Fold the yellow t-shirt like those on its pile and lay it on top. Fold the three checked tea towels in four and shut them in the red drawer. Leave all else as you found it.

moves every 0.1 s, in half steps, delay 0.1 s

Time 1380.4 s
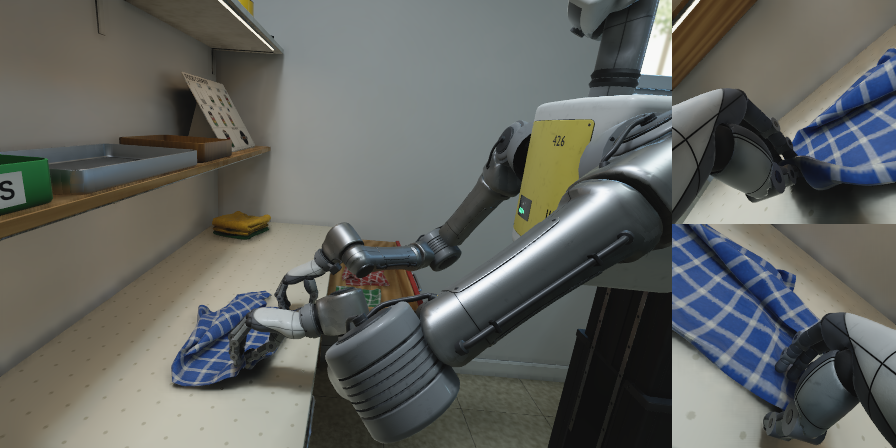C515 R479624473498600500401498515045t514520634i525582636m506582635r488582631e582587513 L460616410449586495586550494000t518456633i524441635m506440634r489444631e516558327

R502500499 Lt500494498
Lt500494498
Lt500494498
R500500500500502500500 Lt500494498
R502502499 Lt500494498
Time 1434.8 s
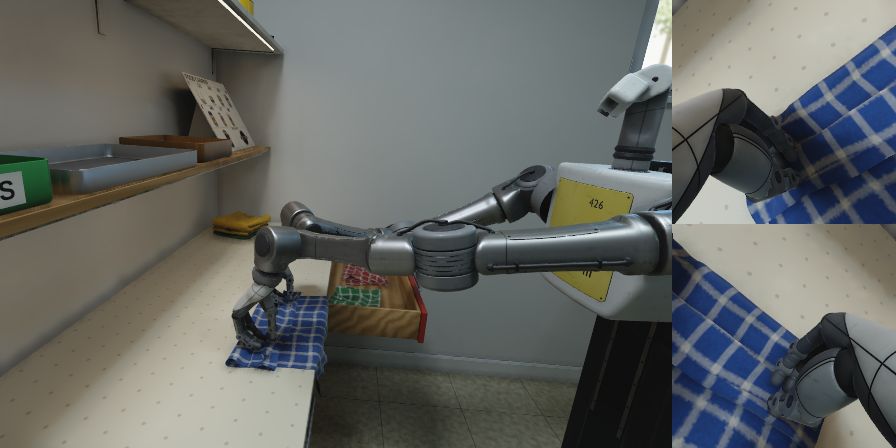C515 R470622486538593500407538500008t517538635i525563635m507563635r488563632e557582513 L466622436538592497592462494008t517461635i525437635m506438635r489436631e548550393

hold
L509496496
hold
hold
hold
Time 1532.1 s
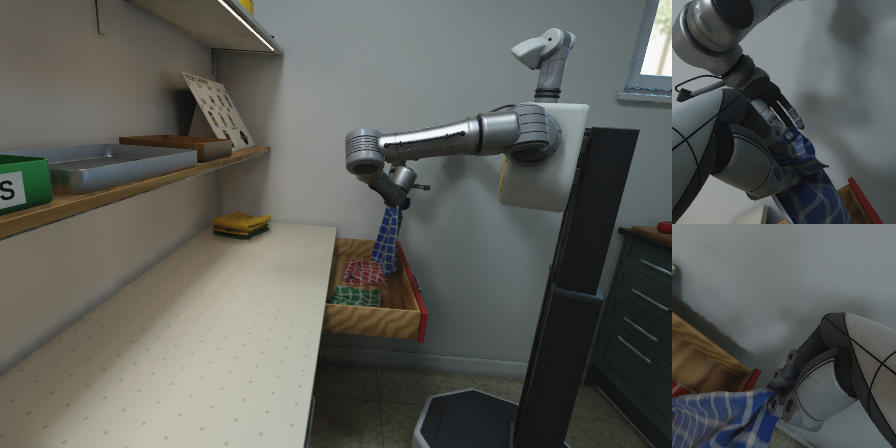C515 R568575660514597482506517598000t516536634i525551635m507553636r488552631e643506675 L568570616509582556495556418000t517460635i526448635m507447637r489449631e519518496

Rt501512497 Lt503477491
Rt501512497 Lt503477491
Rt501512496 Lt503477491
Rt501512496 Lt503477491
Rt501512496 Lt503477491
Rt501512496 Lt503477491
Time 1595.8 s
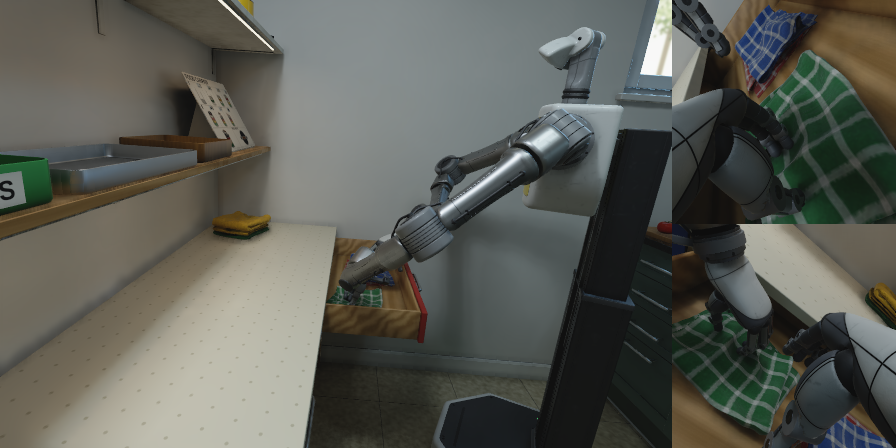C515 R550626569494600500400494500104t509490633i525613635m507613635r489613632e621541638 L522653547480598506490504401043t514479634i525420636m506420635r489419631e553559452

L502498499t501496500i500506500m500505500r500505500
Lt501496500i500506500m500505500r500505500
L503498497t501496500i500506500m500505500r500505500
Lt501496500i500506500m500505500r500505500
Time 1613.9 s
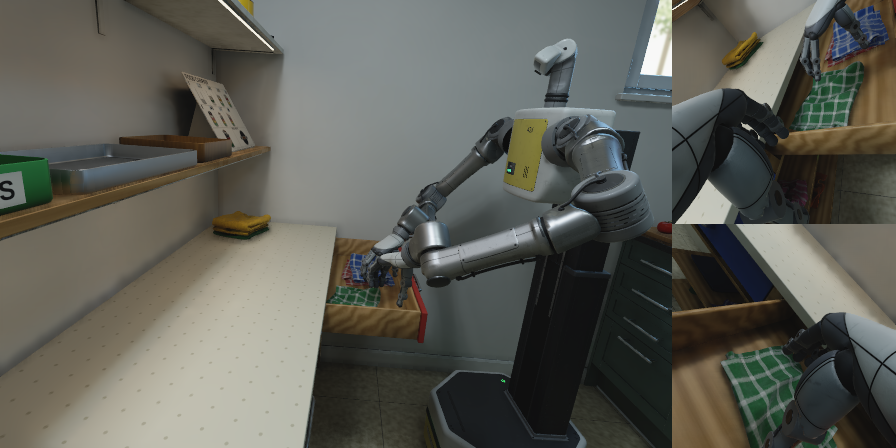C515 R546626549494600497410493457104t509491633i525611635m507612635r489612632e607574644 L541609479492599511553513416078t511496634i525402635m507402635r489401631e623528410

R525476535496512520500t502510500i500490500m500489500r500490500
R529474540495516522500t502510500i500491500m500489500r500490500
R532476541495518522500t502510500i500490500m500489500r500490500
R533476540495518522500t502510500i500489500m500490500r500489500
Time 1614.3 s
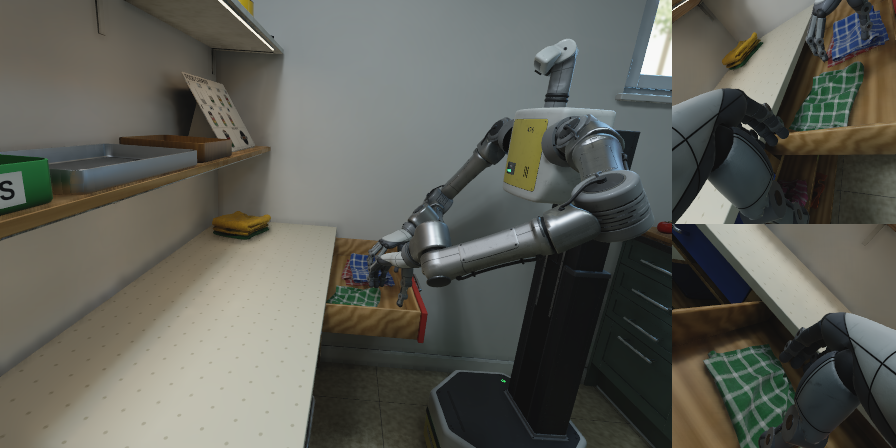C515 R550621556480598495408480466077t511505634i525597636m507599635r489600632e617578650 L542609479492599511553514416078t511496634i525402635m507402635r489401631e623528410

R533476540496518524500t502510500i500490500m500490500r500489500e556516523
R533478540496518524500t502510500i500490500m500489500r500489500
R534480537496518524500t501508500i500495500m500495500r500495500
R536482536496518524500t500502500i500496500m500495500r500495500
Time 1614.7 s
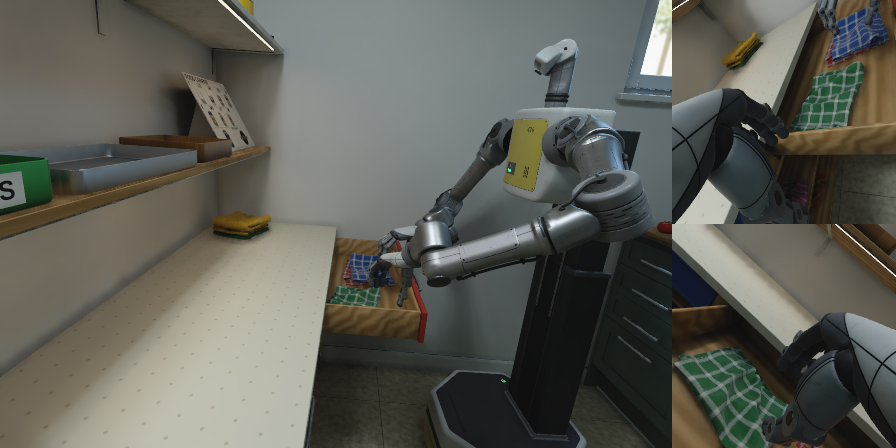C515 R557616564464593495409463479051t513517634i525584636m507585635r489586632e630582655 L542609479492599511553514416078t511496634i525402635m507402635r489401631e623528410

R535484534496518524500t500502500m500497500
R537486534496518524500t500504499i500495499r500497500
R537488534496516524500t500499500i500499500m500499500
R538490531496514524500t500501500i500499500m500499500e543502513
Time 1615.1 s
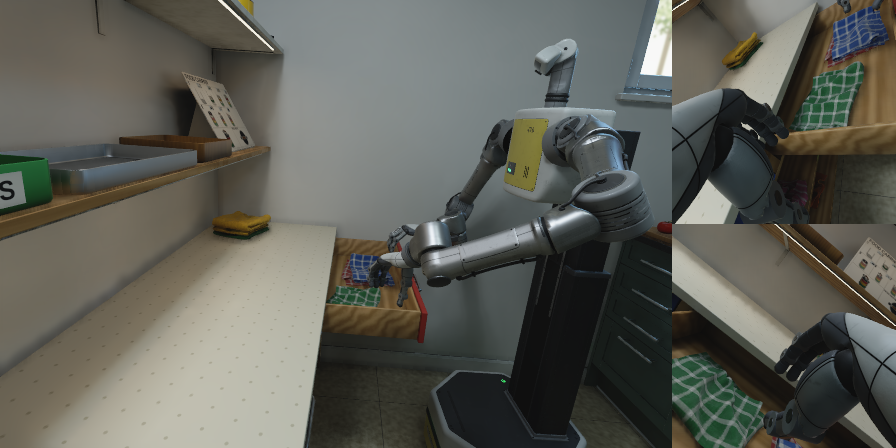C515 R563612572447585498415447493042t514522634i525579635m507580635r489581632e644585657 L542609479492599511553514416078t511496634i525402635m507402635r489401631e623528410

R537492529496512526500t500499500i500502500
R539494528498506529500
R540496530501502530500
R542498529501502530500
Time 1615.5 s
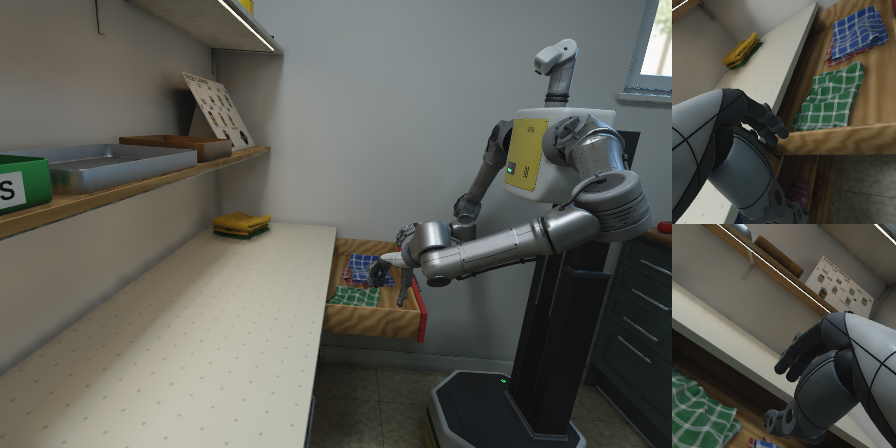C515 R571609578432573501427432501041t514522634i525579635m507579635r489580632e653585660 L542609479492599511553514416078t511496634i525402635m507402635r489401631e623528410

R543498527500502529500
R543498527500500529500
R543498527501500530500e510490517
R544498524501502530500
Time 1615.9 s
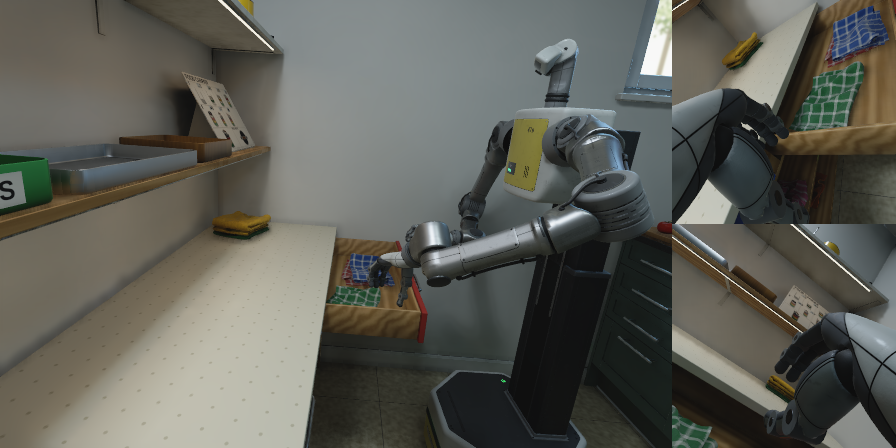C515 R579608584417556502444417501042t514522634i525580635m507579635r489580632e660583665 L542609479492599511553514416078t511496634i525402635m507402635r489401631e623528410

R544498524501502530500
R546500523503502530500
R546502523502500528500
R545502521500500529500
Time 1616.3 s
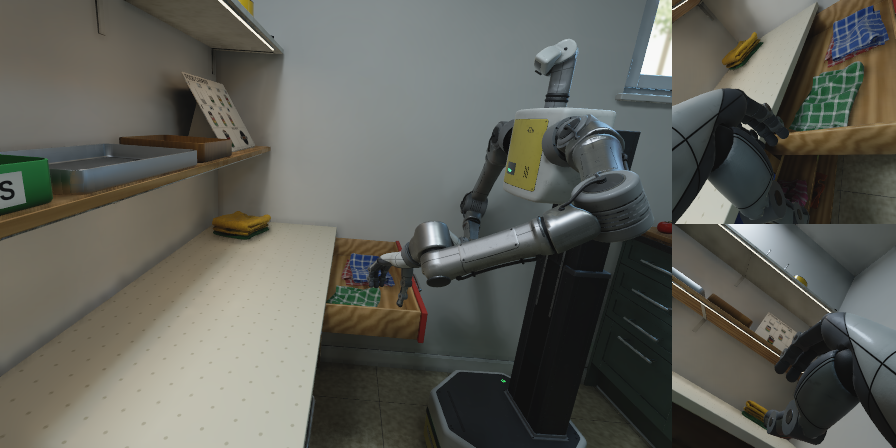C515 R588606589407536503464407501042t514522634i525580635m507579635r489580632e663582667 L542609479492599511553513416078t511496634i525402635m507402635r489401631e623528410

R544502520501502530500
R543502518502502528500
R537504514499500522500
R529504511499500518500
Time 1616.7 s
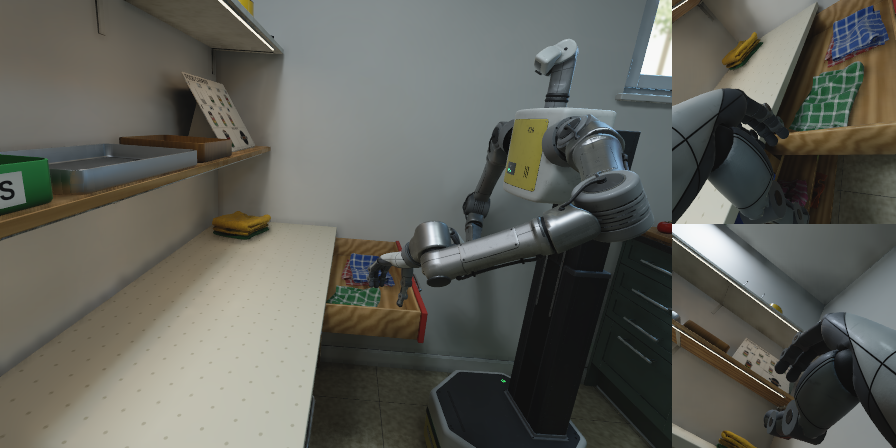C515 R597606593401516503484401500042t514522634i525580635m507579635r489580632e665582666 L542609479492599511553513416078t511496634i525402635m507402635r489401631e623528410

R519502509501502513500
R511500504501502506500
hold
hold
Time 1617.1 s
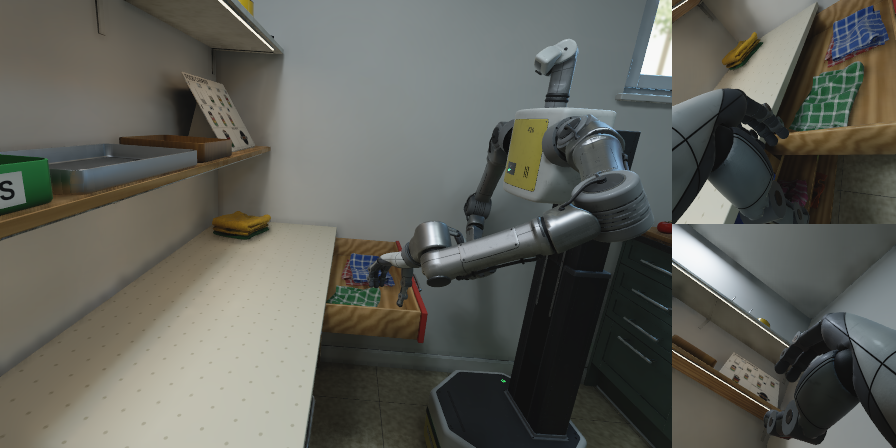C515 R602606595400506504494400500042t514522634i525580635m507579635r489580632e666583665 L542609479492599511553513416078t511496634i525402635m507402635r489401631e623528410

hold
hold
hold
R499500503
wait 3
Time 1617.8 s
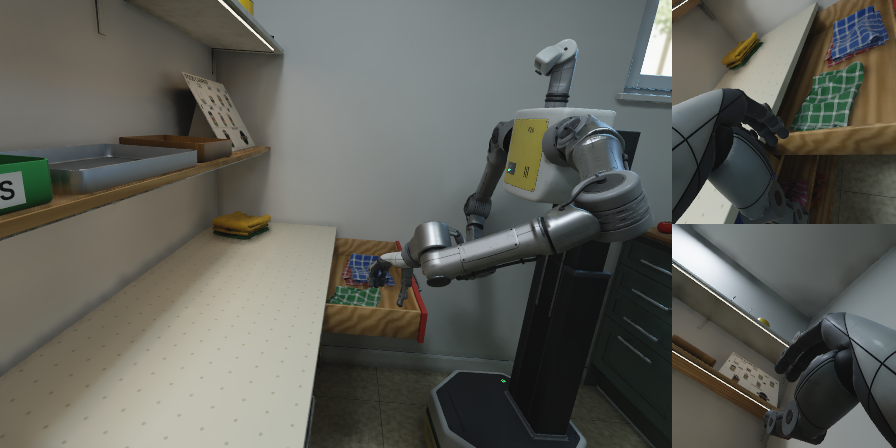C515 R601606595400506504494400500042t514522634i525580635m507579635r489580632e666583665 L542609479492599511553513416078t511496634i525402635m507402635r489401631e623528410

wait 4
L503500501
R503502501
L501500502
R501502502 L501500502
hold
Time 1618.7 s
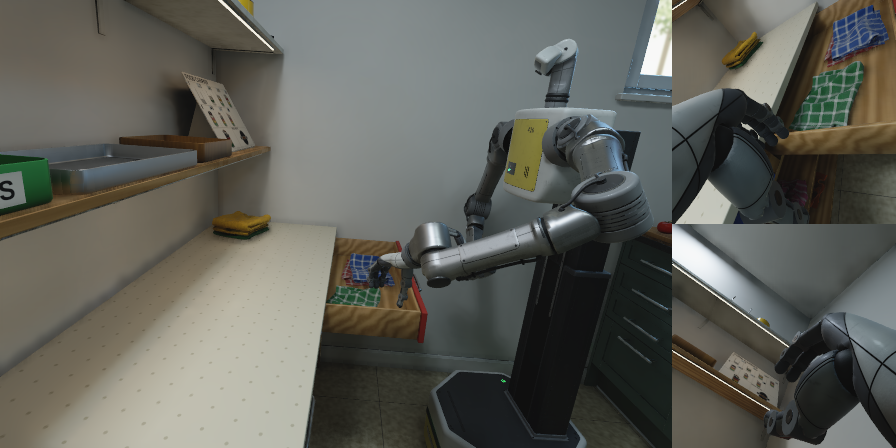C515 R602607595400506504494400500042t514522634i525580635m507579635r489580632e666583665 L542609479492599511553513416078t511496634i525402635m507402635r489401631e623528410

R501502502e495506502 L503500501e500506500
R503502501 L503502501e500508500
R503502501 Le498504501
R503502501 L501500502
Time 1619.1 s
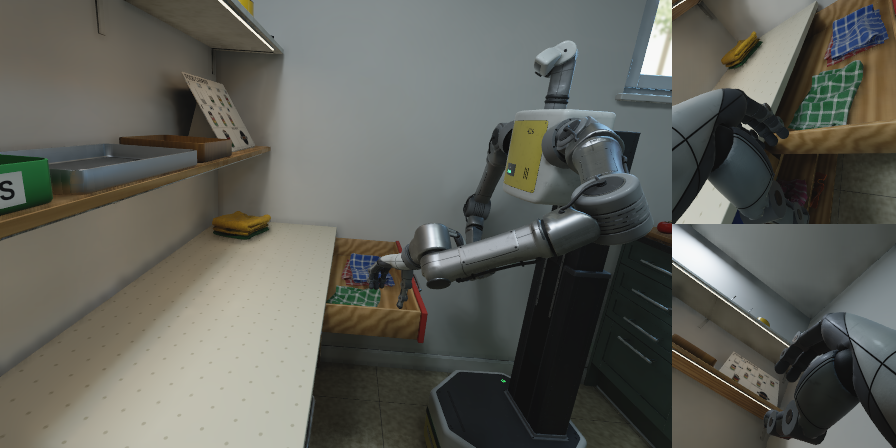C515 R601607595400507504493400500042t514522634i525580635m507579635r489580632e666584665 L542610479492599511553513416078t511496634i525402635m507402635r489401631e623529410

R503504501 L501502502
Re498506501 L503502501e498506501
R501504502 L503502501
R501504502 L501502502
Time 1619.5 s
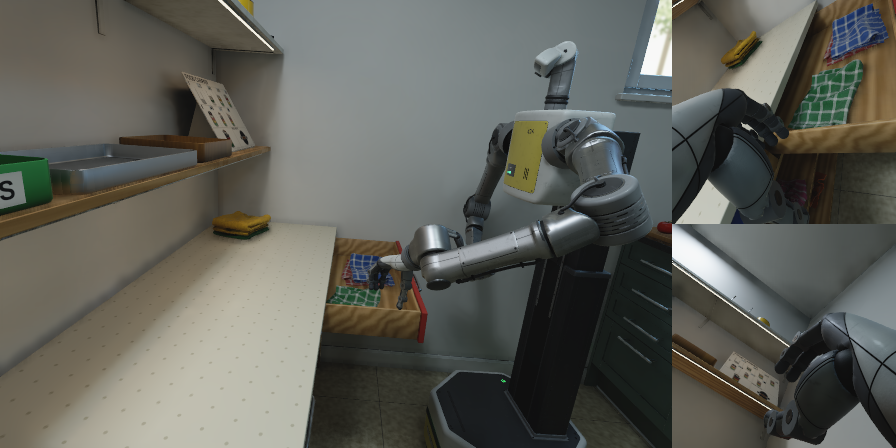C515 R602608595400506504494400500042t514522634i525580635m507579635r489580632e666585665 L542611479492599511553513416078t511496634i525402635m507402635r489401631e623530410

R503504501e500506500 L501502502e498506501
R503504501e501508502 L503504503
R501504502e499508503 L503504501
R501504502 L501502502
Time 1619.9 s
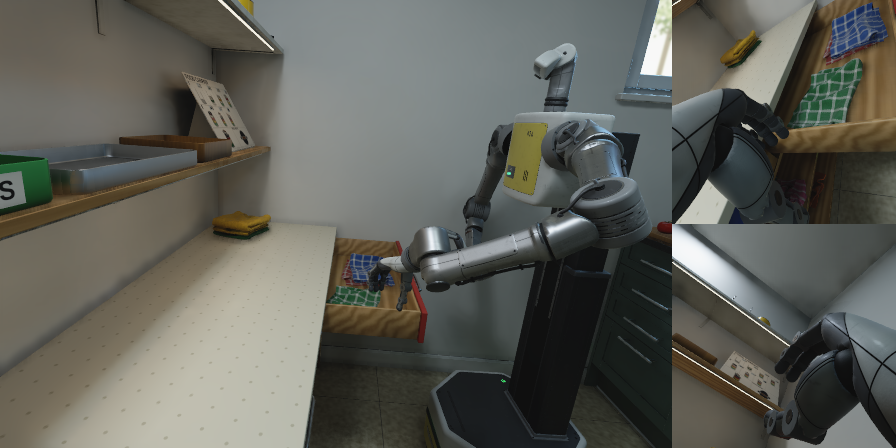C515 R601609595400507504493400500042t514522634i525580635m507579635r489580632e666586665 L542612479492599511553513416078t511496634i525402635m507402635r489401631e623531410

R503506501 L501504502
R503506501e500506500 L503504501e498508501
R503506501e499508503 L503506501
R501506502e499508503 L503504501
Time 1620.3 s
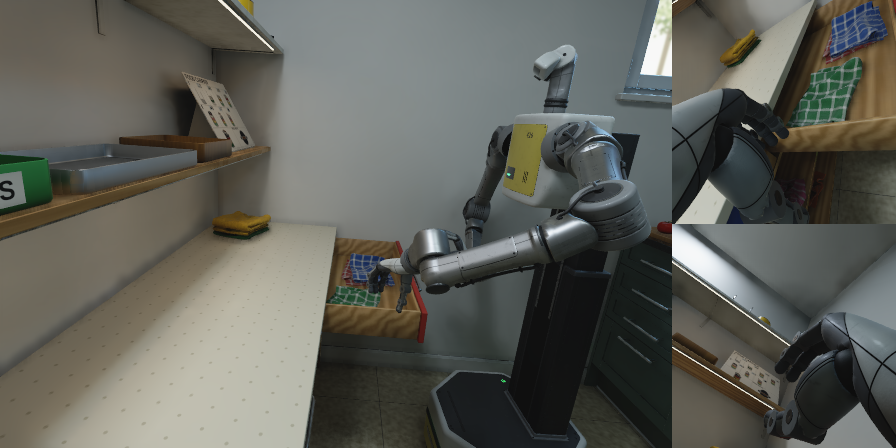C515 R601610595400506504494400500042t514522634i525580635m507579635r489580632e666587665 L542613479492599511553513416078t511496634i525402635m507402635r489401631e623532410

R501506502e498506501 L501504502
R503506501e500506500 L501504502
R503506501e500508500 L503506501
R503506501e500508500 L503506501
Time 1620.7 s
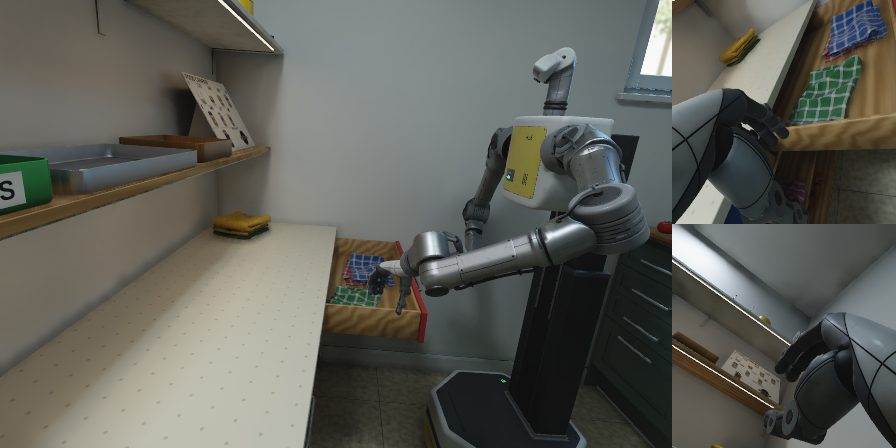C515 R602612595400507504493400500042t514522634i525580635m507579635r489580632e666589665 L542614479492599511553513416078t511496634i525402635m507402635r489401631e623534410

R501506502e498508501 L503506501
R501508502e498508501 L501506502
R501508502e500508500 L501506502
R503508501e500508500 L503506501
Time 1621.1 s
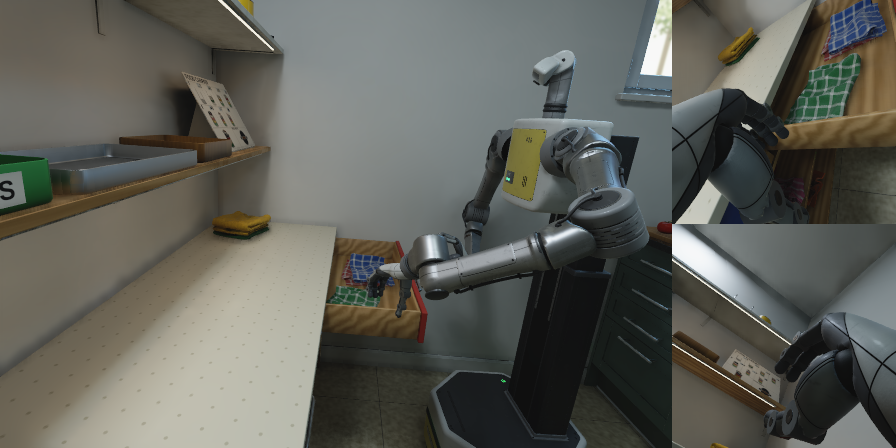C515 R601614595400507504493400500042t514522634i525580635m507579635r489580632e665590665 L542616479492599511553513416078t511496634i525402635m507402635r489401631e623536410

R503508501e498508501 L503506501
R503508501e498510501 L503506501
R501508502e500510500 L501506502
R501508502e500508500 L501508502
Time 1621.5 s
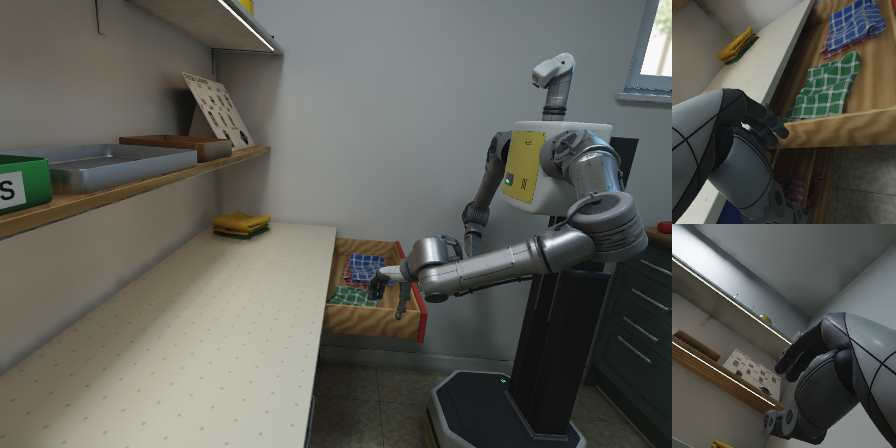C515 R602616595400506504494400500042t514522634i525580635m507579635r489580632e665592665 L542618479492599511553513416078t511496634i525402635m507402635r489401631e623538410

R501508502e500508500 L503508501
R503508501e498510501 L503508503
R503510501e498510501 L503508501
R501510502e500510500 L501506502
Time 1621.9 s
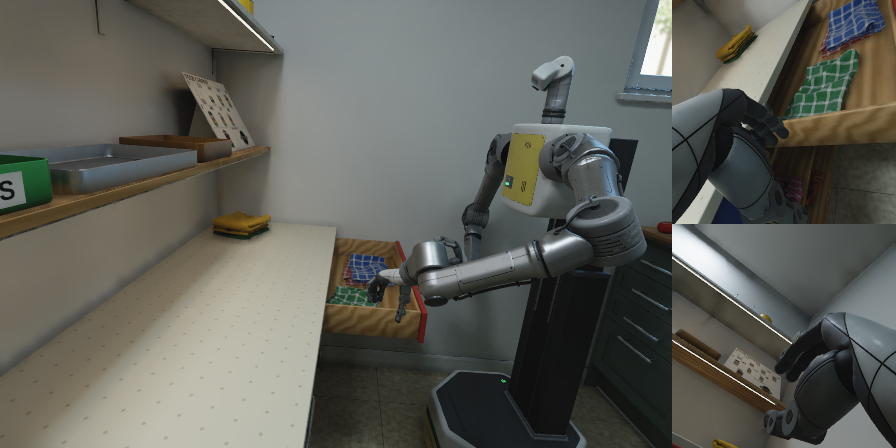C515 R602618595400506504493400500042t514522634i525580635m507579635r489580632e666594665 L542620479492599511553513416078t511496634i525402635m507402635r489401631e623540410

R501508502e500510500 L501508502
R503508501e500510500 L501508502
R503510501e498510501 L503508501
R503510501e497510499 L503508501
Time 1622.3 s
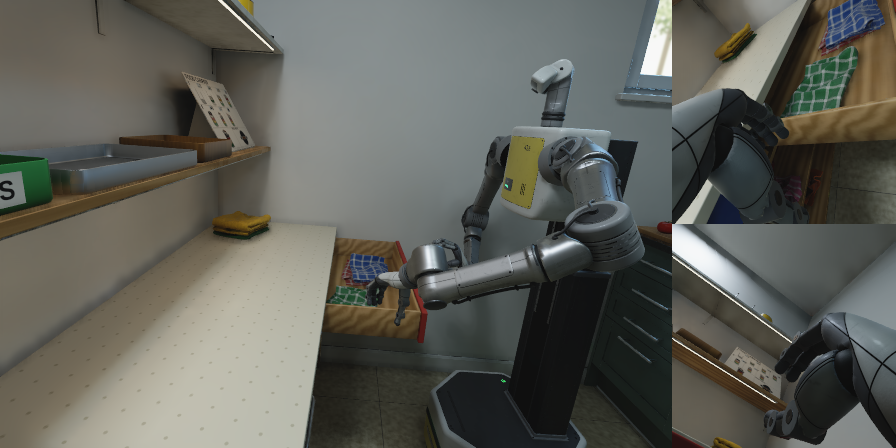C515 R601620595400507504493400500042t514522634i525580635m507579635r489580632e666597665 L542623479492599511553513416078t511496634i525402635m507402635r489401631e623542410

R501510502e500510500 L503508501
R501510502e500510500 L501508502
R503510501e500512500 L501508502
R503510501e498512501 L503510501
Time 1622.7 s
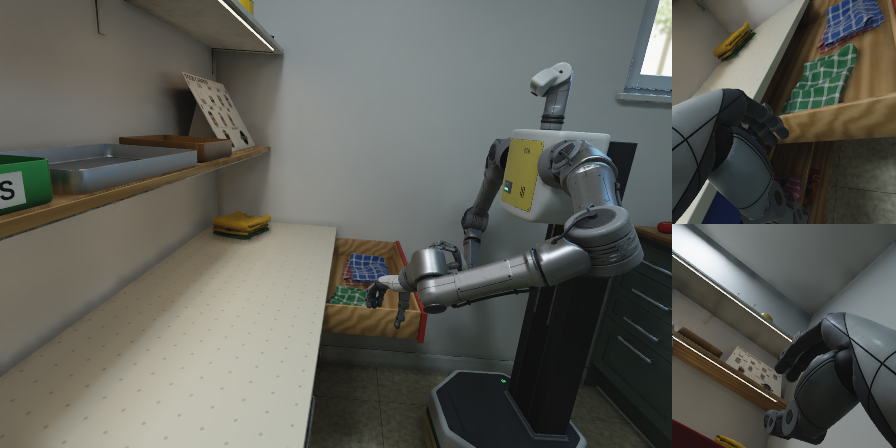C515 R601622595400506504494400500042t514522634i525580635m507579635r489580632e666599665 L542625479492599511553513416078t511496634i525402635m507402635r489401631e623544410

R501510502e498512501 L503510501
R501510502e500510500 L503508501
R503510501e500510500 L501508502
R503510501e500510500 L501508502
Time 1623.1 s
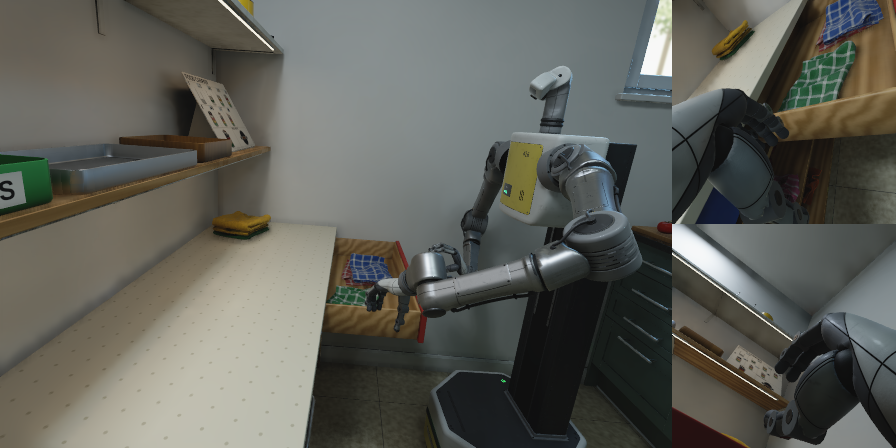C515 R601625595400507504493400500042t514522634i525580635m507579635r489580632e666601665 L542627479492599511553513416078t511496634i525402635m507402635r489401631e623546410

R501510502e498512501 L501510502
R501510502e498512501 L503510501
R503510501e500512500 L503508501
R503510501e499510498 L503508501
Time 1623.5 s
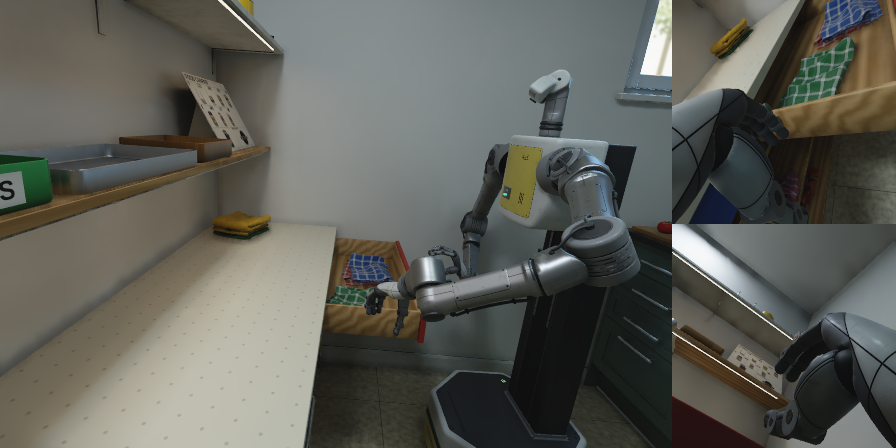C515 R601627595400507504493400500042t514522634i525580635m507579635r489580632e665604665 L542630479492599511553513416078t511496634i525402635m507402635r489401631e623549410

R501510502e499510498 L501508502
R501510502e500512500 L501510502e498512501
R503510501e500512500 L501510502e498514501
R503510501e498512501 L503508501e500512500
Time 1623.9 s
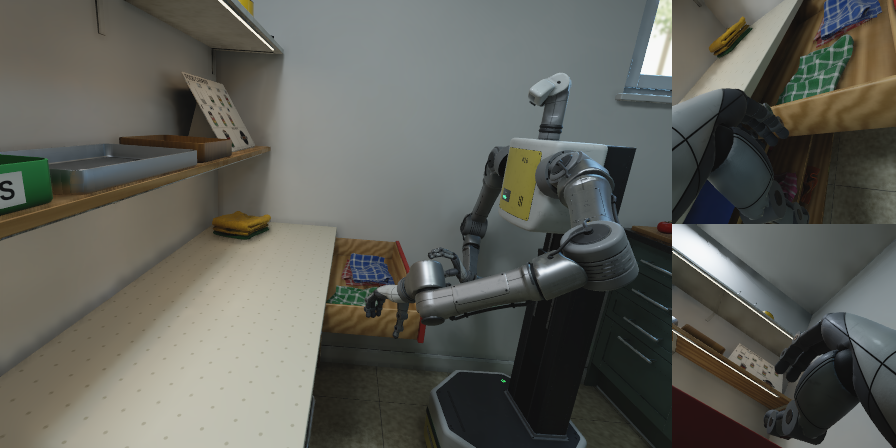C515 R602630595400506504494400500042t514522634i525580635m507579635r489580632e666606665 L542632479492599511553513416078t511496634i525402635m507402635r489401631e623551410

R501510502e497512499 L503508501
R501510502e499512498 L503510501
R501510502e500510500 L501510502
R503510501e500512500 L501508502
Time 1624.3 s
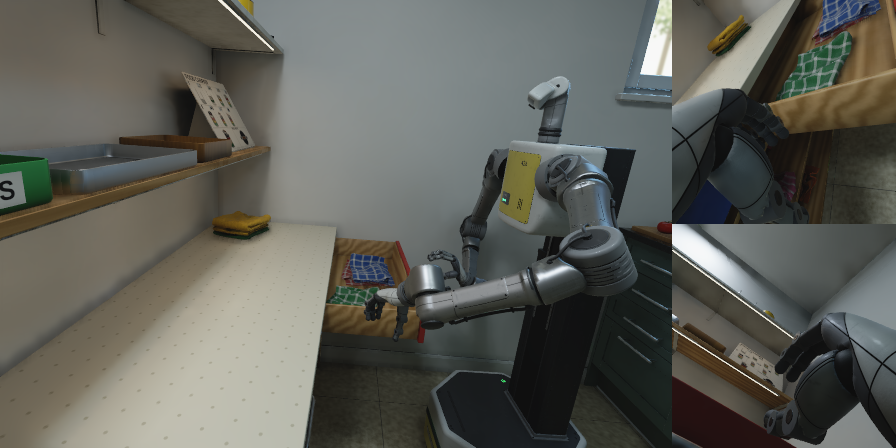C515 R601632595400506504494400500042t514522634i525580635m507579635r489580632e665609665 L542635479492599511553513416078t511496634i525402635m507402635r489401631e623554410

R503510501e499512498 L503508501
R503510501e499512498 L503508501
R500510500e499512498 L501508502
R500510500e500512500 L501508502
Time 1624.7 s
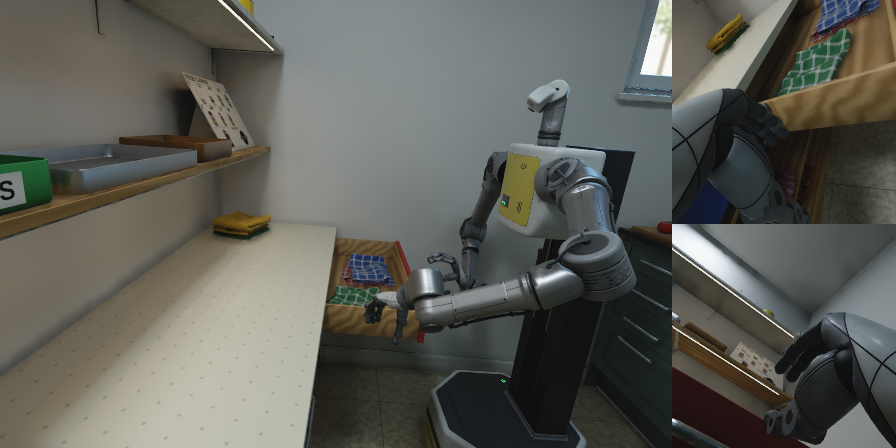C515 R602634595400506504494400500042t514522634i525580635m507579635r489580632e666611665 L542637479492599511553513416078t511496634i525402635m507402635r489401631e623556410

R501510502e498510501 L503510501
R503510503e498510501 L503510501
R503510501e500510500 L501508502
R503510501e500510500 L501508502
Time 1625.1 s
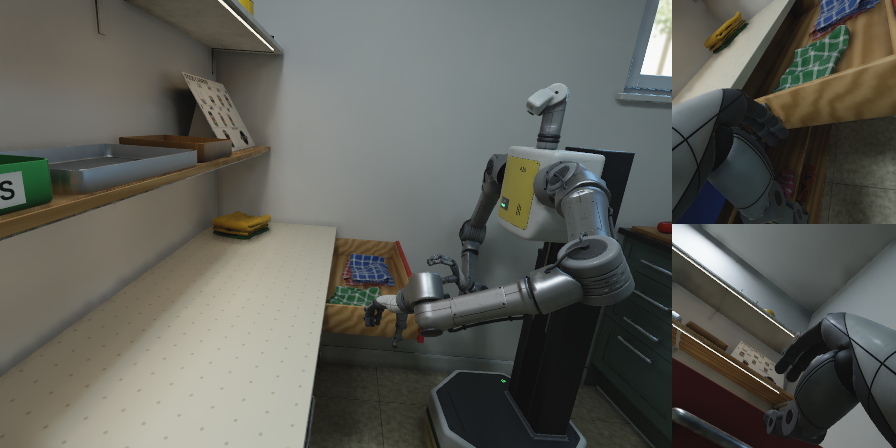C515 R602637595400506504494400500042t514522634i525580635m507579635r489580632e665613665 L542639479492599511553513416078t511496634i525402635m507402635r489401631e623559410

R501508502e500510500 L503508501
R501508502e498510501 L503508501
R503510501e497510499 L501508502
R501510502e499510498 L501506502
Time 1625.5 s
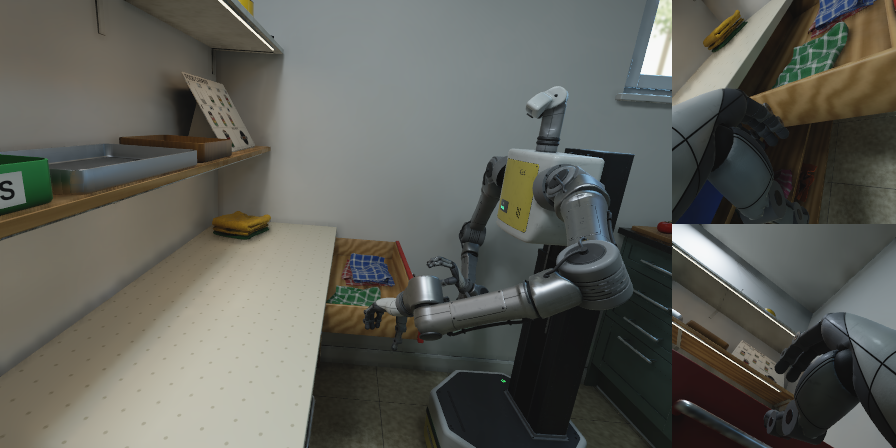C515 R602639595400506504494400500042t514522634i525580635m507579635r489580632e666616665 L542642479492599511553513416078t511496634i525402635m507402635r489401631e623561410

R500508500e500510500 L503508501
R503508501e500510500 L503508501
R503508501e500510500 L503506501
R501508502e500510500 L501506502
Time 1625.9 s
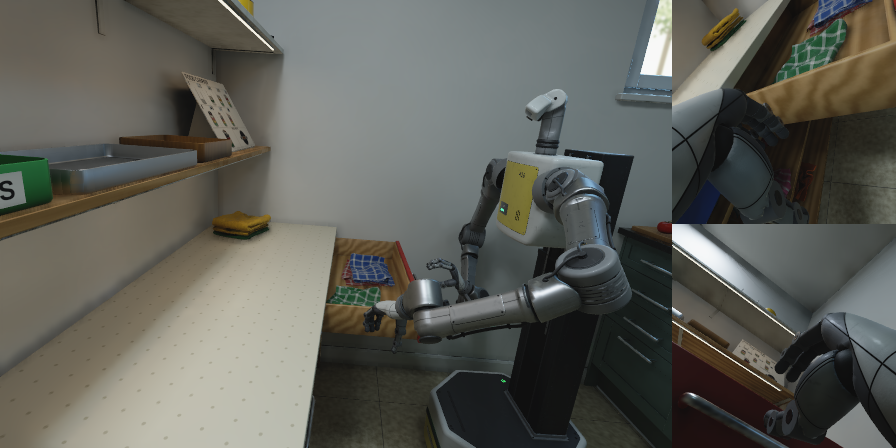C515 R602641595400506504494400500042t514522634i525580635m507579635r489580632e666618665 L542644479492599511553513416078t511496634i525402635m507402635r489401631e623563410

R501508502e499510498 L501508502
R503508501e497508499 L501506502
R503508501e497508499 L502506499
R501508502e500508500 L503506501
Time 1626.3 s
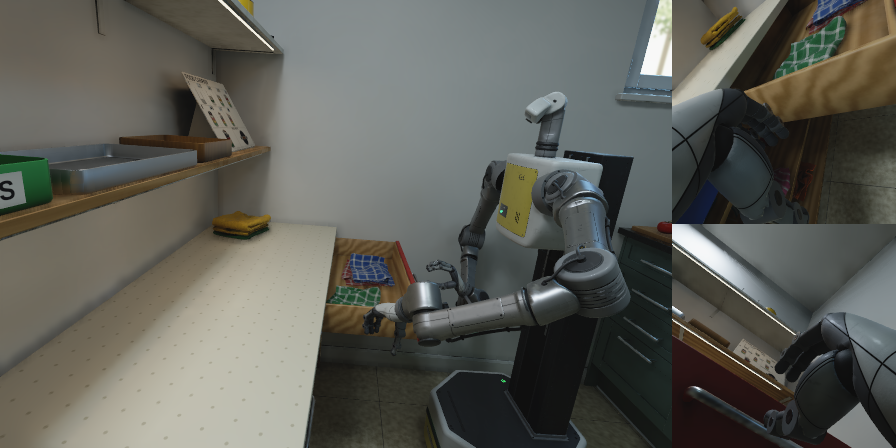C515 R602643595400506504494400500042t514522634i525580635m507579635r489580632e665620665 L542645479492599511553513416078t511496634i525402635m507402635r489401631e623565410

R501508502e500510500 L503506501
R503508501e500508500 L501506502
R502506499e500508500 L501506502
R500506500e500508500 L501506502
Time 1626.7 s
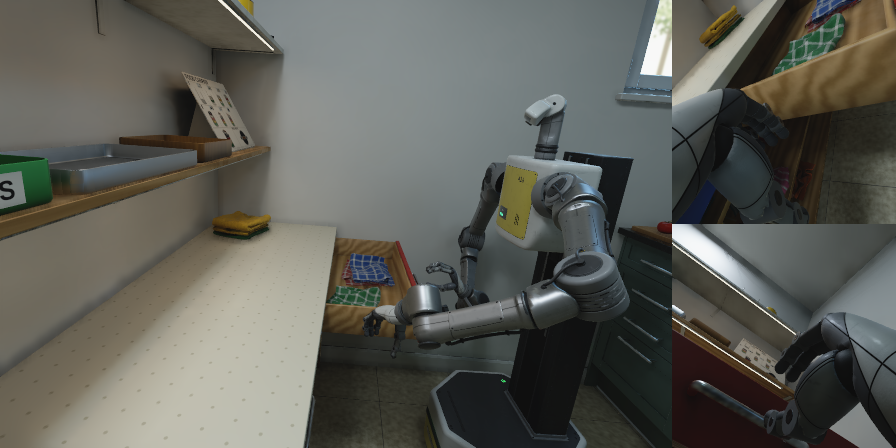C515 R602645595400506504494400500042t514522634i525580635m507579635r489580632e666621665 L542647479492599511553513416078t511496634i525402635m507402635r489401631e623567410

R501506502e500508500 L503506501
R501506502e498506501 L503504501
R503506501e497506499 L503504501
R503506501e500506500 L501504502
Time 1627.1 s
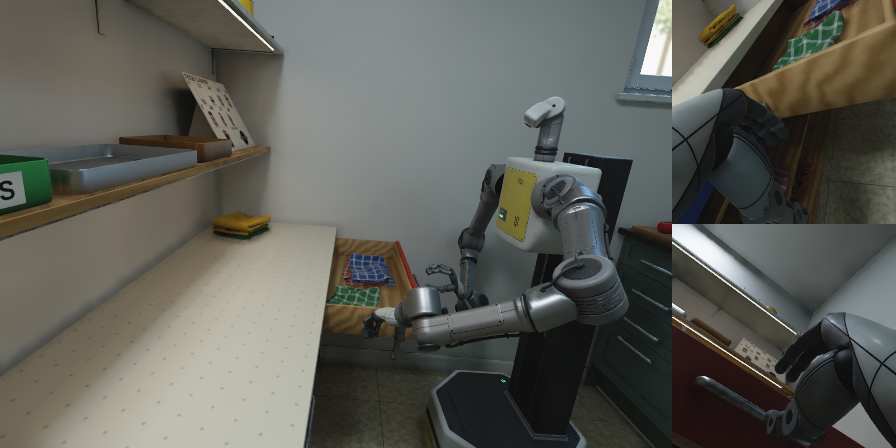C515 R601646595400506504494400500042t514522634i525580635m507579635r489580632e666623665 L542649479492599511553513416078t511496634i525402635m507402635r489401631e623568410

R501506502e500506500 L501504502
R501506502e500506500 L501504502
R501504502e500506500 L502504499
R503504501e500506500 L502504499
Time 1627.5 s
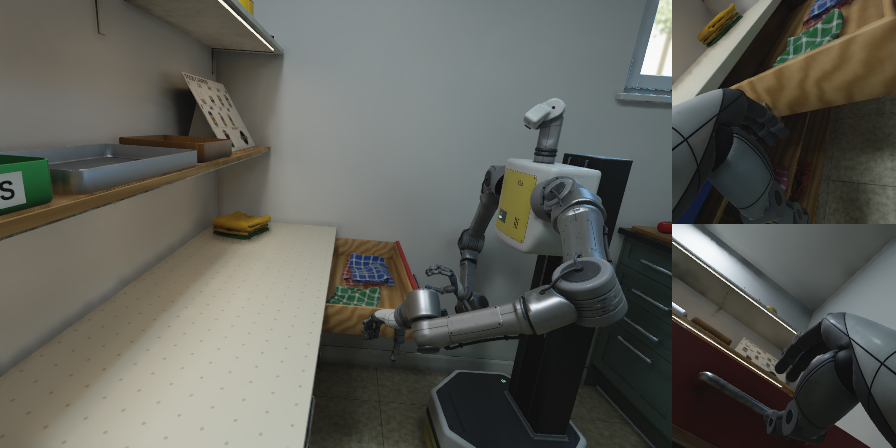C515 R602648595400506504494400500042t514522634i525580635m507579635r489580632e666624665 L542650479492599511553513416078t511496634i525402635m507402635r489401631e623569410

R503504501e498506501 L503504501
R501504502 L501502502
R501504502 L501502502
R502504499 L501502502
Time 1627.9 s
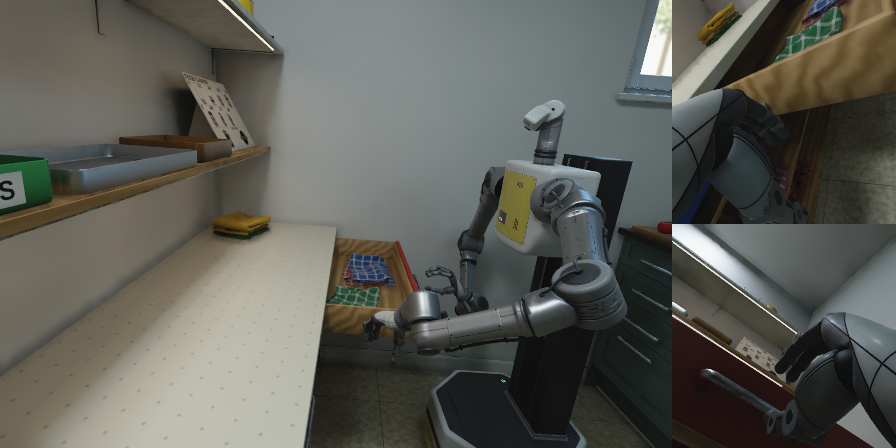C515 R601649595400506504494400500042t514522634i525580635m507579635r489580632e665625665 L542651479492599511553513416078t511496634i525402635m507402635r489401631e623571410

R502504499e500506500 L503502501e500506500
R501504502e501506502 L503502501
Re499504503 L501502502
R503502501 L501500502
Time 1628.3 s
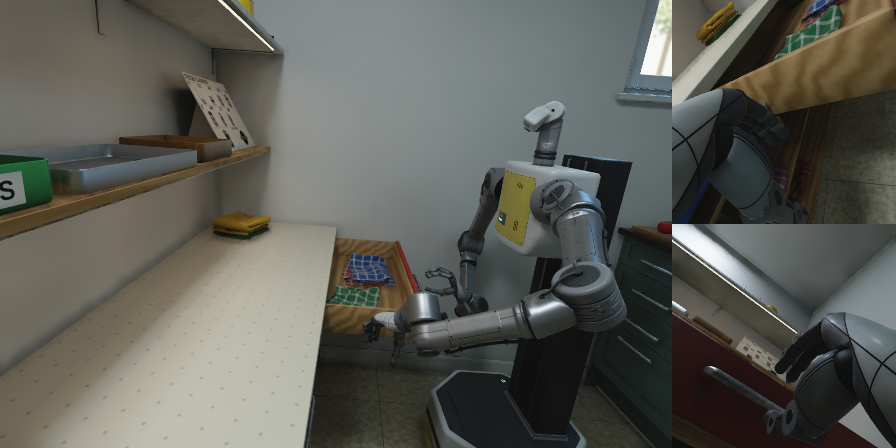C515 R601650595400507504493400500042t514522634i525580635m507579635r489580632e666626665 L542652479492599511553513416078t511496634i525402635m507402635r489401631e623572410

hold
R501502502 L503500501
R501502502 L503502501
hold
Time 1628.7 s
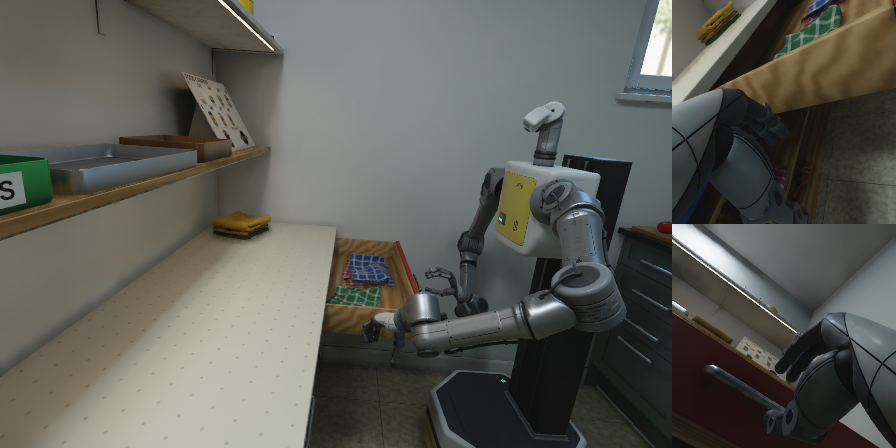C515 R602650595400506504494400500042t514522634i525580635m507579635r489580632e666627665 L542653479492599511553513416078t511496634i525402635m507402635r489401631e623572410

Re501506502 L500500500e498504501
R503502501
hold
hold
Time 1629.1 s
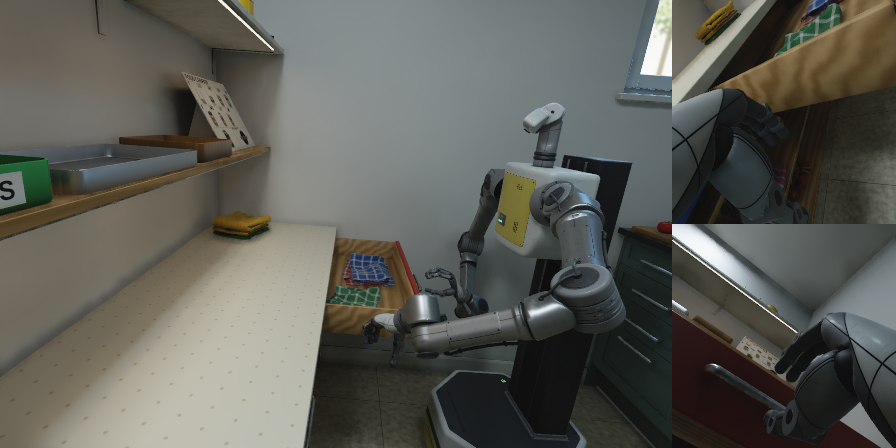C515 R602651595400507504493400500042t514522634i525580635m507579635r489580632e666628665 L542653479492599511553513416078t511496634i525402635m507402635r489401631e623573410

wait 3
R494500501
R486498502
R479498503
R475498503
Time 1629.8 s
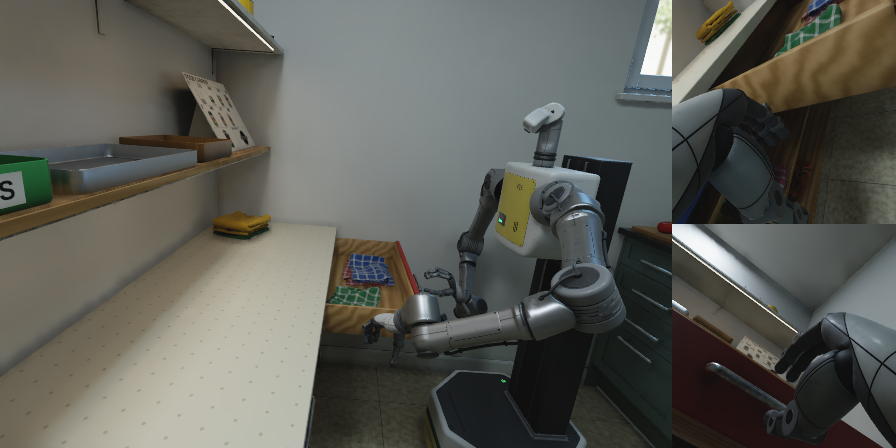C515 R600651595400507504493400500042t514522634i525580635m507579635r489580632e665627665 L542653479492599511553513416078t511496634i525402635m507402635r489401631e623573410

R470498503
R468498502
R470498503499500498500
R475498503
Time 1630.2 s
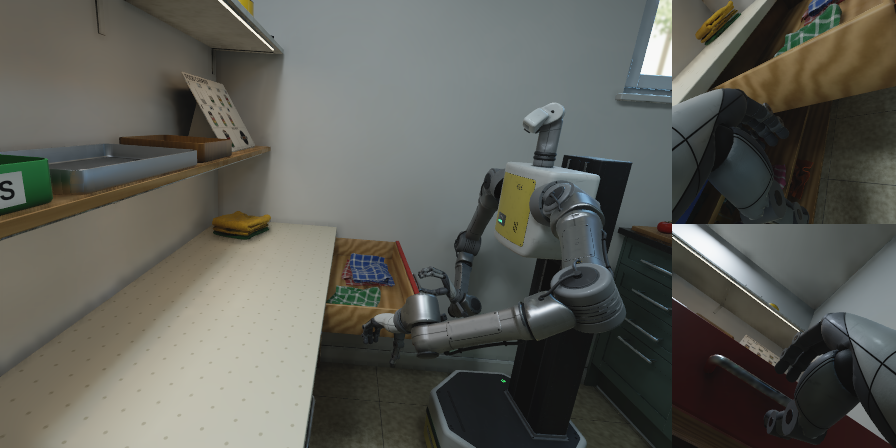C515 R593650595400506504494400500042t514522634i525580635m507579635r489580632e661628665 L542653479492599511553513416078t511496634i525402635m507402635r489401631e623573410

R481498502
R487500501
hold
R501498502
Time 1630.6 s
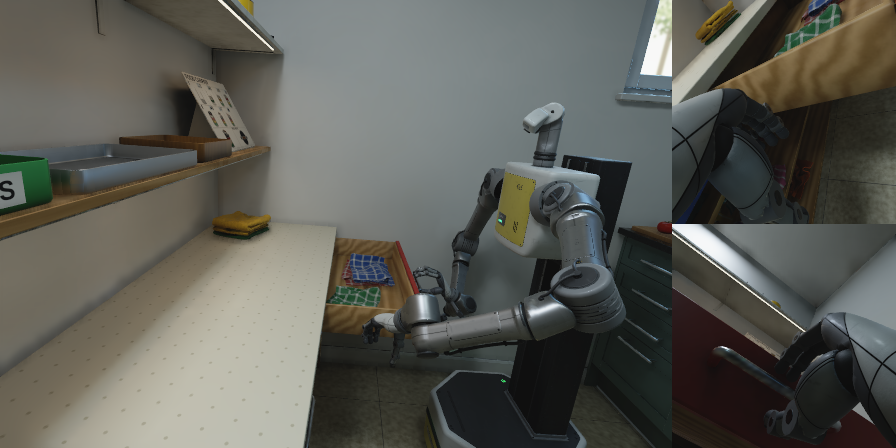C515 R589650595400507504493400500042t514522634i525580635m507579635r489580632e659628664 L542653479492599511553513416078t511496634i525402635m507402635r489401631e623573410

hold
hold
Ri500499500m500499500r500498500
Rt501504500i500496500m500495500r500494500
hold
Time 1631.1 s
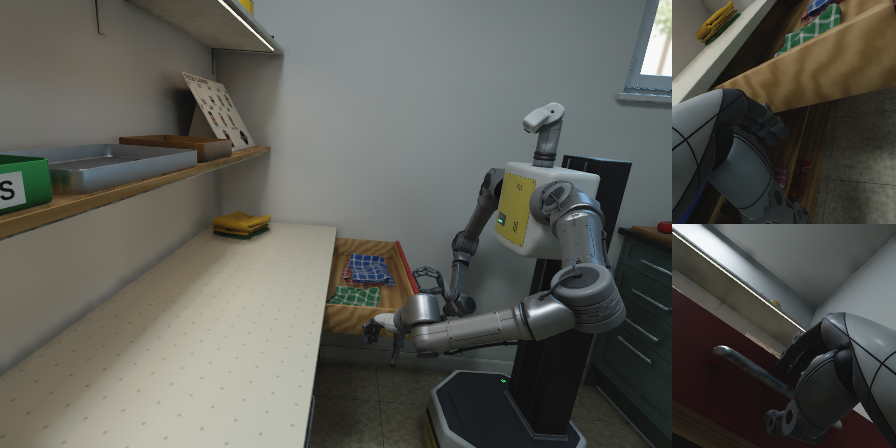C515 R589650595400507504493400500041t514522634i525580635m507579635r489580632e659627665 L542653479492599511553513416078t511496634i525402635m507402635r489401631e623573410

Ri500496500m500495500r500494500
Rt500503501i500496500m500495500r500494500
Ri500496500m500495500r500494500
Rt500503500i500496500m500495500r500494500
